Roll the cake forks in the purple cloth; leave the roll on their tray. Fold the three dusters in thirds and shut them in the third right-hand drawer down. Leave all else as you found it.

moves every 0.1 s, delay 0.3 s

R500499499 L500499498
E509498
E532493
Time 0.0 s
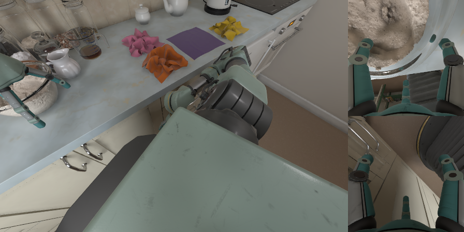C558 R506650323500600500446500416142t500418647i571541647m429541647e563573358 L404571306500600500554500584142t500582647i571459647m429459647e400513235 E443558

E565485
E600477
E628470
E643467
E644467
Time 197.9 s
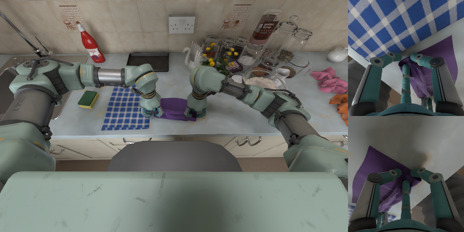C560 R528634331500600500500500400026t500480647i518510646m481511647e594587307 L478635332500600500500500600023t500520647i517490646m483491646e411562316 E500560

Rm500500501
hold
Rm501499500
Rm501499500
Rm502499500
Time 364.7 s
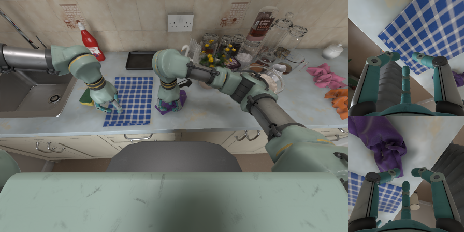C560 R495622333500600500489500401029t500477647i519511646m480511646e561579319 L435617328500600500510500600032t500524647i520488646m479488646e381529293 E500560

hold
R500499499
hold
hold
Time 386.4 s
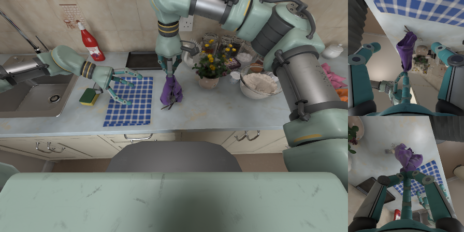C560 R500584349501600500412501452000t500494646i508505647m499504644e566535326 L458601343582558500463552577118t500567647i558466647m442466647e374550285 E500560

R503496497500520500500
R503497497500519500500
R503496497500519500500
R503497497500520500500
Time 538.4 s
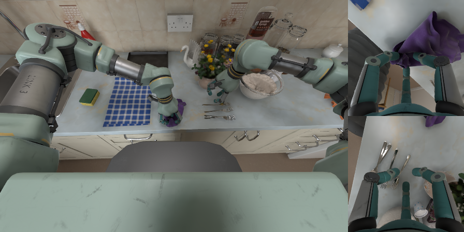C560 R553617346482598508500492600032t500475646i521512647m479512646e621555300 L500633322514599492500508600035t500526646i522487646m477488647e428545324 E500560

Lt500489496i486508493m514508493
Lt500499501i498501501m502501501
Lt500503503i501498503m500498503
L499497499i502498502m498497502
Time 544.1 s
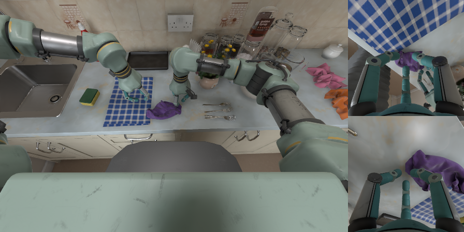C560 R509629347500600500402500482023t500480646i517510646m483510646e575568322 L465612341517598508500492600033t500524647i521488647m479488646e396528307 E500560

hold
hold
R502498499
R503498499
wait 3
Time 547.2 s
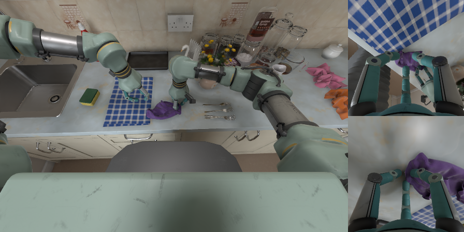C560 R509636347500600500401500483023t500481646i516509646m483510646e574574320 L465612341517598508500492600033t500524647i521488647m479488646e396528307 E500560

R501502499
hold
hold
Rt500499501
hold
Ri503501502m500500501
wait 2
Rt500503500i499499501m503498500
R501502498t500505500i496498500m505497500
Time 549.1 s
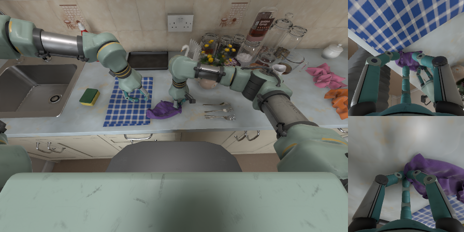C560 R509636347500600500401500483002t500491647i509505647m493504647e574573320 L465612341517598508500492600033t500524647i521488647m479488646e396528307 E500560

R502503498t500508496i491495495m510495495
R502503498t500522486i474485481m526486480
Rt500532476i462478465m537479463
R502502497t500536472i458476457m541477455
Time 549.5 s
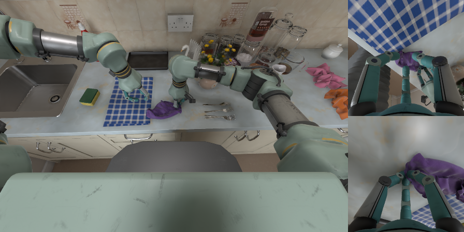C560 R509635347499600500401499483000t500493648i509505648m495503648e574573320 L465612341517598508500492600033t500524647i521488647m479488646e396528307 E500560

Rt500535472
hold
hold
hold
hold
R501503498
hold
R501502498
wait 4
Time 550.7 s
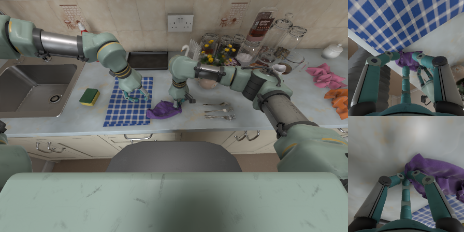C560 R509635347499600500401499483000t500495647i508505647m495503648e574573320 L465612341517598508500492600033t500524647i521488647m479488646e396528307 E500560

hold
R501498498
R502496498
R503491498
R503486498
R503483499
R502482499
R502483499
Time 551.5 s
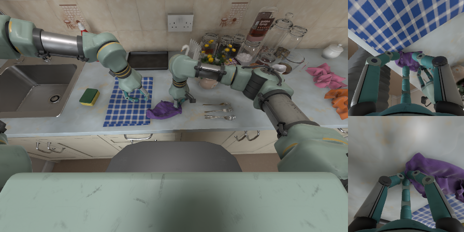C560 R509633346500600500401500483000t500495647i508505647m495503648e575572320 L465612341517598508500492600033t500524647i521488647m479488646e396528307 E500560

R502483499
R502485499
R502488499
hold
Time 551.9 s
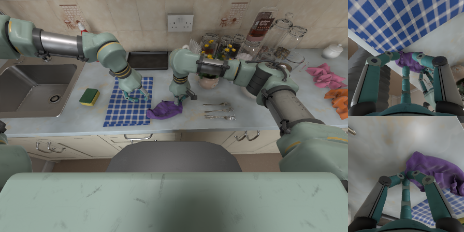C560 R510627347500600500401500483000t500495647i508505647m495503648e576567322 L465612341517598508500492600033t500524647i521488647m479488646e396528307 E500560

hold
hold
R501493498
R501487497500500501500
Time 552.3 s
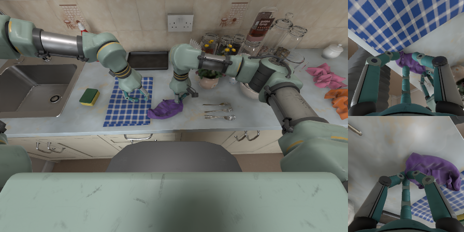C560 R510625347500600500401500483000t500495647i508505647m495503648e576565322 L465612341517598508500492600033t500524647i521488647m479488646e396528307 E500560

R501478497500500503500
R501473496500500504500
R501469496500500504500
R500468495500500504500
R500468496500500504500
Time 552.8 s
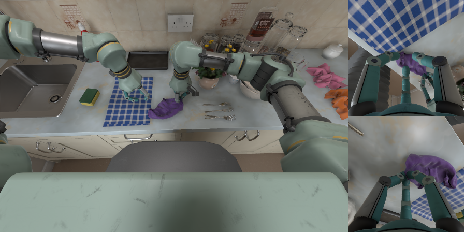C560 R510621346498600500402498483000t500495647i508505647m495503648e578562322 L465612341517598508500492600033t500524647i521488647m479488646e396528307 E500560

R500468496500500504500e507487500
R501468496500500504500
R501468495501500504500
R501468495502500504500
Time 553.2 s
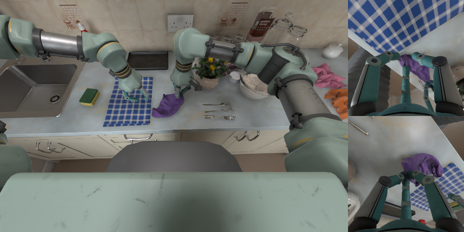C560 R510610345493600500402493483000t500495647i508505647m495503648e581555323 L465612341517598508500492600033t500524647i521488647m479488646e396528307 E500560

R502468494502500504500
R503468494503500504500
R503468494503500504500
R503468493503500503500
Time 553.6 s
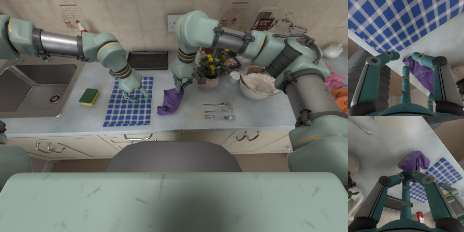C560 R510599344488599501402489483000t500495647i508505647m495503648e584549323 L465612341517598508500492600033t500524647i521488647m479488646e396528307 E500560

R503468494503500503500
R502468493503500503500
R502469494503500504500
R502473494
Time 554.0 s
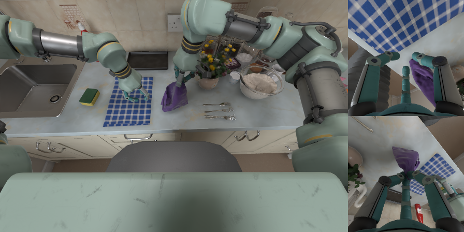C560 R510587342484599505403485482000t500495647i508505647m495503648e587542322 L465612341517598508500492600033t500524647i521488647m479488646e396528307 E500560

R502480496502500503500
R501488497
hold
hold
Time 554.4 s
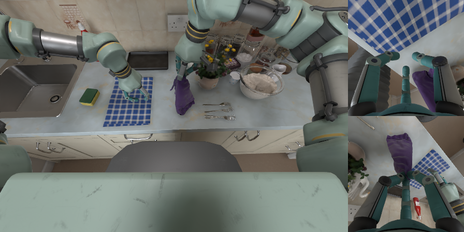C560 R511579341480598508403482482000t500495647i508505647m495503648e589536321 L465612341517598508500492600033t500524647i521488647m479488646e396528307 E500560

hold
hold
hold
hold
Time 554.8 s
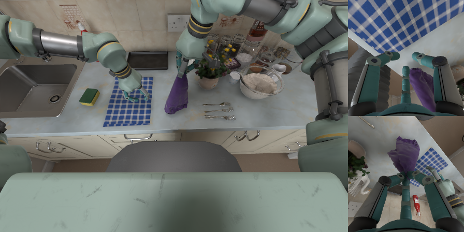C560 R511577341479597509404481481000t500495647i508505647m495503648e590535320 L465612341517598508500492600033t500524647i521488647m479488646e396528307 E500560

hold
hold
hold
hold
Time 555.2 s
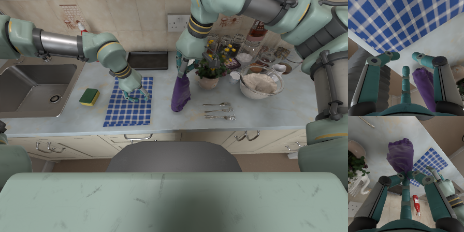C560 R511577341479597509404481481000t500495647i508505647m495503648e590535320 L465612341517598508500492600033t500524647i521488647m479488646e396528307 E500560

hold
hold
hold
hold
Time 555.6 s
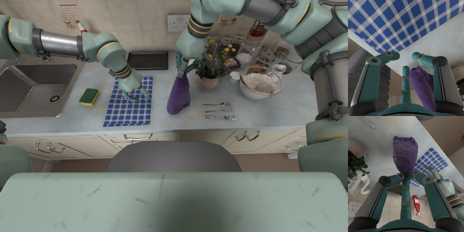C560 R511577341479597509404481481000t500495647i508505647m495503648e590535320 L465612341517598508500492600033t500524647i521488647m479488646e396528307 E500560

hold
hold
hold
hold
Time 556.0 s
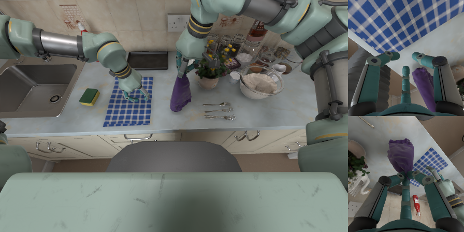C560 R511577341479597509404481481000t500495647i508505647m495503648e590535320 L465612341517598508500492600033t500524647i521488647m479488646e396528307 E500560

hold
hold
hold
hold
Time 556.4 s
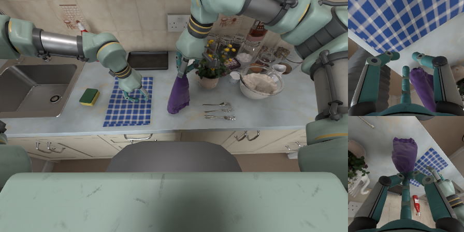C560 R511577341479597509404481481000t500495647i508505647m495503648e590535320 L465612341517598508500492600033t500524647i521488647m479488646e396528307 E500560

hold
hold
hold
hold
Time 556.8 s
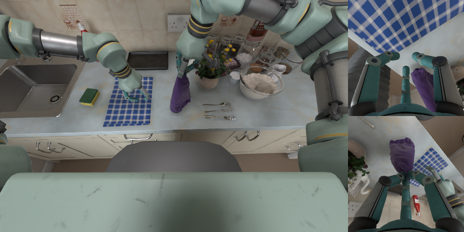C560 R511577341479597509404481481000t500495647i508505647m495503648e590535320 L465612341517598508500492600033t500524647i521488647m479488646e396528307 E500560

hold
hold
hold
hold
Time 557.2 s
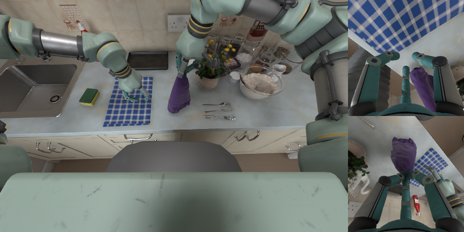C560 R511577341479597509404481481000t500495647i508505647m495503648e590535320 L465612341517598508500492600033t500524647i521488647m479488646e396528307 E500560

hold
hold
hold
hold
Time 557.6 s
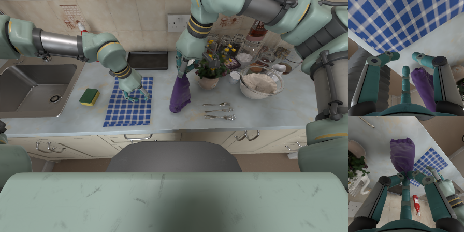C560 R511577341479597509404481481000t500495647i508505647m495503648e590535320 L465612341517598508500492600033t500524647i521488647m479488646e396528307 E500560

hold
hold
R500498499499504500500e499504501 L499499498
R499498499498508501500 L498499498500500499500
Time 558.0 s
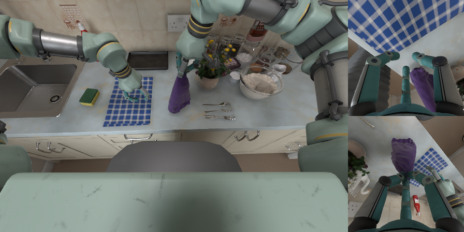C560 R511577341479597509404481481000t500495647i508505647m495503648e590535320 L465612341517598508500492600033t500524647i521488647m479488646e396528307 E500560

R498499499497513501500 L496499498
R497499499497517501500 L495499499500500498500
R496499500496520501500 L494498499
R496499500496521502500 L493498499500500498500
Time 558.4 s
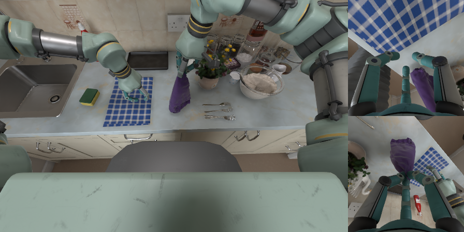C560 R510577341479597508403480487000t500495647i508505647m495503648e589535321 L465612341517598508500492600033t500524647i521488647m479488646e395529307 E500560

R496499500495521502500 L494498499
R497499500495520502500 L494499499501500498500
R496499499495520502500i460476458 L494499499
R497499499495521502500 L494499499500500498500
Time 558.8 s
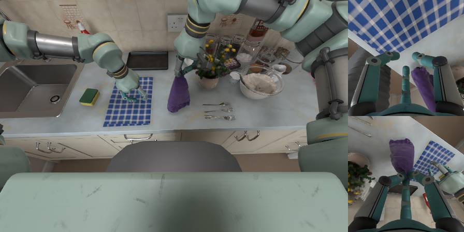C560 R509577341479597509403479511000t500495647i508505647m494503648e588532321 L463612341519598508499492600033t500524647i521488647m479488646e393529305 E500560

R496499499496521502500 L494499499
R497498500496521502500 L494499499500500498500
R496499500495520502500 L493499498
R496499500495520502500e495497501 L494498498500500498500
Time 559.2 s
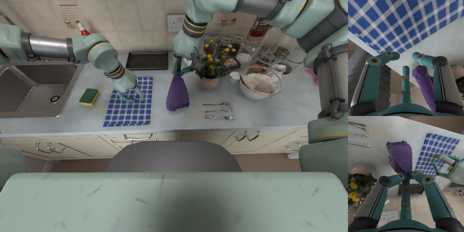C560 R508577341479598508409478536000t500495647i507505647m494503648e587529321 L460612341521597508499492600033t500524647i521488647m479488646e390530303 E500560

R496499499495520502500e495497501 L494498498
R497499499496521501500m542477454e495497501 L494498499500500498500
R497499500496521501500 L494499499
R497499500495521502500 L494499499501500498500
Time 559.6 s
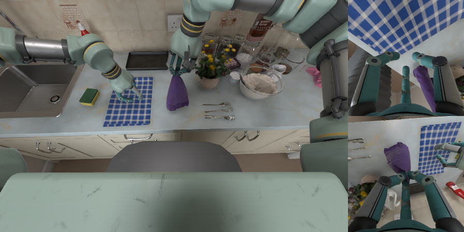C560 R506577342479598507423479561000t500496647i507506647m494503648e586527321 L458612341524597508499492600033t500524647i521488647m479488646e387531300 E500560

R496500500495520502500 L494499499
R497499499495520502500 L494499499500500498500
R497500499496520501500 L495498499
R497500499496521501500 L494499499500500498500
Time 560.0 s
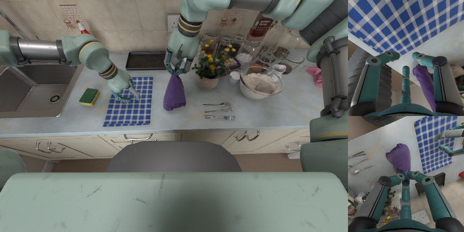C560 R504577342479598507441482579000t500496647i507506647m494503648e585524321 L455612341526596509499491600033t500524647i521488647m479488646e385532298 E500560

R497500500496521501500 L494499499
R497500500495521502500 L494499499500500498500
R497500500495520502500 L494498498
R497500499495520502500 L494498499500500498500
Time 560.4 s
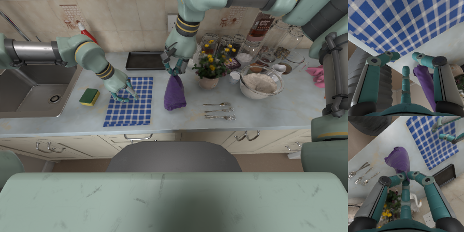C560 R503578342480598507460486591000t500496647i507506647m494503648e583521320 L453612341528596508499492600033t500524647i521488647m479488646e383533296 E500560

R497500499496521501500 L494499499
R497500499496521501500i460474457 L495499499501500498500
R497499500496521501500 L495499498
R497500500495520502500t500532474 L494498498500500498500
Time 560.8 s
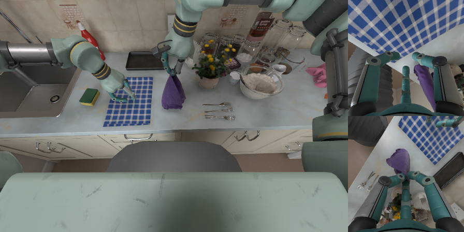C560 R501578343480598506487492599000t500496646i507507648m494503649e581519320 L451612341530595508499492600033t500524647i521488647m479488646e381534294 E500560

R497500500495520502500 L494498499
R497500499495520502500 L494498499500500498500
R497499500496521501500 L495499499
R497500499496520501500 L495499499500500498500
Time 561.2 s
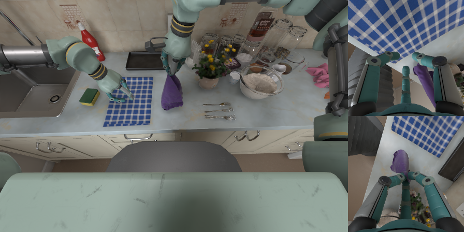C560 R500578343480598505509496600000t500497646i506508648m494503649e580516320 L449612341532594509499491600033t500524647i521488647m479488646e379534292 E500560

R497500499496517501500 L496498499
R498500499497513501500 L496498499500500499500
R500499499498508501500
hold
